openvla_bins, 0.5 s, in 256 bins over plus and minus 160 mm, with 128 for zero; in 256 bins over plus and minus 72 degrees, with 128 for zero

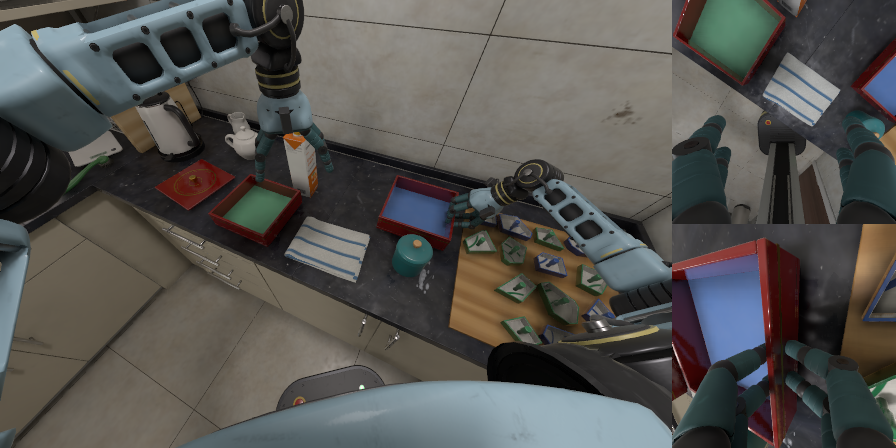R 354 -19 678, -44 39 81, 79 59 15, 2, tips 19 -10 130, 19 8 130, -19 8 130, -19 -10 131. L -81 -115 434, 0 62 79, 98 -16 13, 112, tips 19 66 131, 19 -66 131, -19 -66 131, -19 66 131. Base. Head -12 52. Camera 1327, 0 -61 -79

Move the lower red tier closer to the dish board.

128 133 136 128 128 128 0 128 128 128 128 128 128 128 128 128 128 128 128 128 128 128 128 128 128 255 128 128 128 128 128 128 128 128 128 128 128 128 128 128 128 128 128
